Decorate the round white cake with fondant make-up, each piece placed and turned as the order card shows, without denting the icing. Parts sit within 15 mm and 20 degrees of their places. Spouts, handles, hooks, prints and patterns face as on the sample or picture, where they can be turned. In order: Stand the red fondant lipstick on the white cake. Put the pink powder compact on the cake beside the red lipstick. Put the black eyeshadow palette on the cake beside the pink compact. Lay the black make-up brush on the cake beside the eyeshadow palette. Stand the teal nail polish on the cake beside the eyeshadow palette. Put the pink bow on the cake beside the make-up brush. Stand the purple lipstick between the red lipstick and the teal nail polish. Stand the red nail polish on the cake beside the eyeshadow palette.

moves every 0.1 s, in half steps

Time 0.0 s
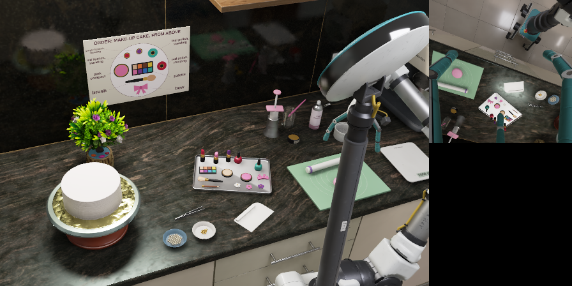C538 R621753573500600500403500477175t500404700i583548700m417548700e678722518

R497498496
R497494496
R498488495e504494500
R498476495e505484498
R499464493e507472499
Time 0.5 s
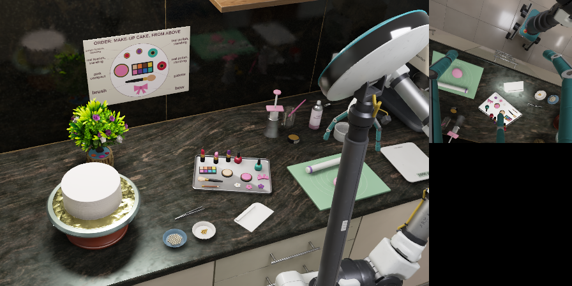C538 R621751573500600500403500477175t500404700i583548700m417548700e678721517

R499454493e507462499
R498446495e504456500
R497438496e501452503
R496436498e498452504
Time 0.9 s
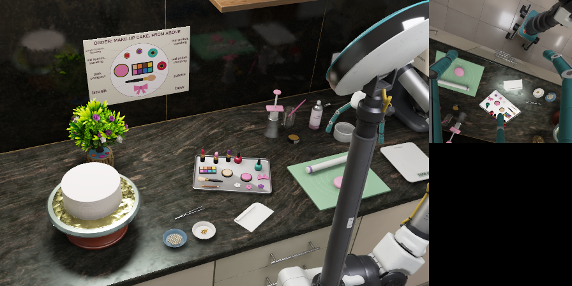C538 R621744572500600500403500477175t500404700i583548700m417548700e677713517

R496440498e501452503
R497442496e504452502
R497446496e505452503
R496446498e505452503
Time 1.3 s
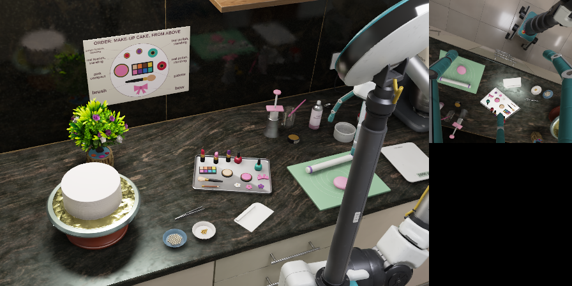C538 R621732572500600500403500477175t500404700i583548700m417548700e677703517

R498446499e505452503
R498444499e505452503
R498444499e505452503
R496448498e505452503
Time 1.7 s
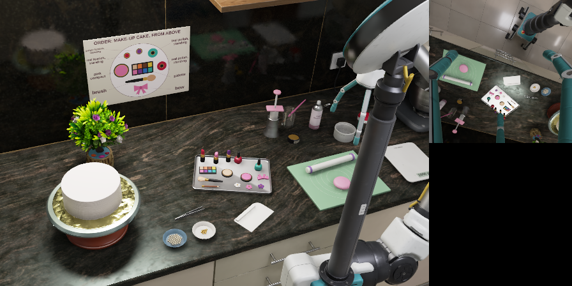C538 R621723573500600500403500478175t500404700i583548700m417548700e676694518

R496448498e505452503
R496446498e506452501
R497444496e505452503
R497448496e506452501
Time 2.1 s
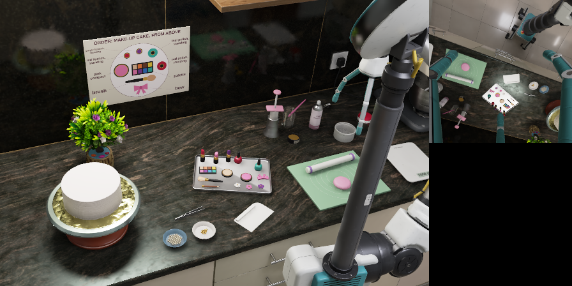C538 R621715573500600500403500477175t500404700i583548700m417548700e676685518

R497448496e506454501
R496450498e506454501
R496446498e505454503
R496446498e505452503
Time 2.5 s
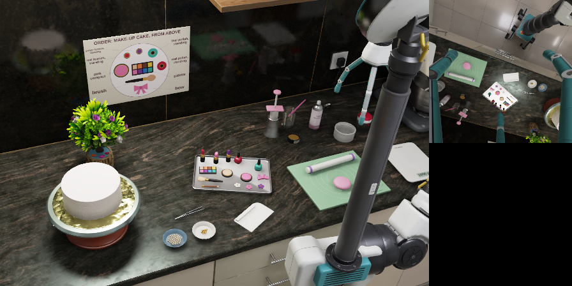C538 R621705573500600500403500477175t500404700i583548700m417548700e676676518

R497446496e506452501
R497448496e506452501
R497446496e506452501
R497448496e508452502
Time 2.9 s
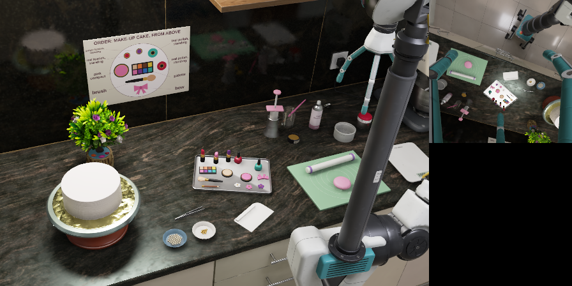C538 R621697573500600500403500477175t500404700i583548700m417548700e676667518

R497454496e512454502
R497466496e513464500
R499478497e511478501
R500488496e508492502
